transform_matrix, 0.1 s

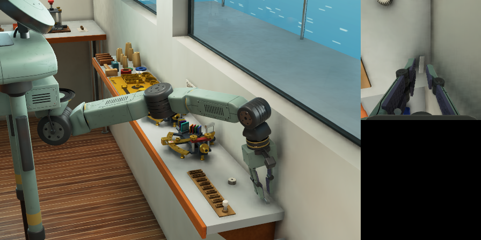R 712 -509 42, 19 -3 -98, 97 -15 20, 20. Base. Camera -29 -1547 776, 38 84 -38, 91 -41 1
matrix: 0.154 0.969 0.193 0.712 0.988 -0.151 -0.031 -0.509 -0.001 0.195 -0.981 0.042; gripper: 0.020
base: 0.000 0.000 0.000

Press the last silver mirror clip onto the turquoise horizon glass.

matrix: 0.156 0.969 0.193 0.713 0.988 -0.153 -0.032 -0.509 -0.002 0.195 -0.981 0.041
